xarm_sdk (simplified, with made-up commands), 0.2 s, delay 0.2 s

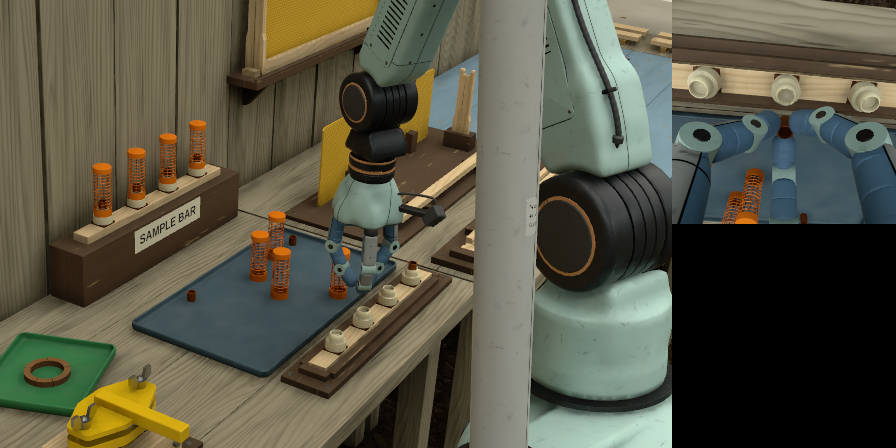R 339 -28 90, 1 0 -100, 9 100 0, 8, tips 0 -12 146, 11 6 146, -10 6 147. Base. Camera -594 898 776, 66 -62 -42, -66 -75 7
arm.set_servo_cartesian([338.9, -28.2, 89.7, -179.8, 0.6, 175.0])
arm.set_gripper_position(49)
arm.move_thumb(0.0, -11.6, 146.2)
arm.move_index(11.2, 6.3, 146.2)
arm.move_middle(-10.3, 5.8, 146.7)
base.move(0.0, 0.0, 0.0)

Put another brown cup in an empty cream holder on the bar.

arm.set_servo_cartesian([337.2, -27.1, 83.7, -179.9, 0.4, 174.9])
arm.set_gripper_position(0)
arm.move_thumb(0.0, -8.5, 144.7)
arm.move_index(6.3, 4.1, 143.8)
arm.move_middle(-4.4, 2.7, 143.9)
base.move(-0.1, 0.1, 0.0)
